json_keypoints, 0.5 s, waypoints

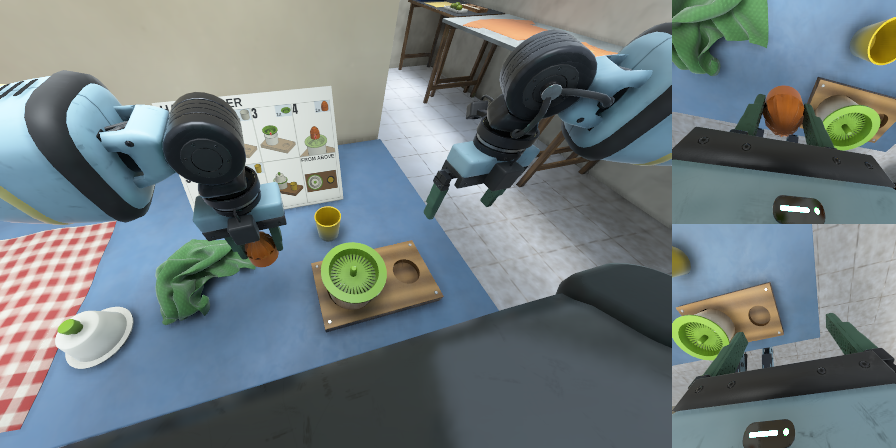R 401 -312 196, 0 0 -100, -1 -100 0, 110. L 427 54 161, 0 0 -100, 2 -100 0, 51. Base. Head -15 52. Camera 189 -19 498, 60 -16 -79, -26 -97 0
{"right": {"points": [401.6, -311.1, 315.7, 401.8, -246.6, 195.4, 400.8, -376.6, 195.9]}, "left": {"points": [427.0, 54.0, 281.3, 427.8, 18.7, 161.3, 426.6, 89.5, 161.3]}, "base": [0.0, 0.0, 0.000], "head": [-0.261, 0.907]}

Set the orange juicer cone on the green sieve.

{"right": {"points": [401.6, -311.2, 315.4, 401.8, -246.6, 195.2, 400.7, -376.6, 195.7]}, "left": {"points": [373.6, -93.7, 275.7, 374.3, -124.6, 155.9, 373.4, -63.8, 155.6]}, "head": [-0.259, 0.908]}
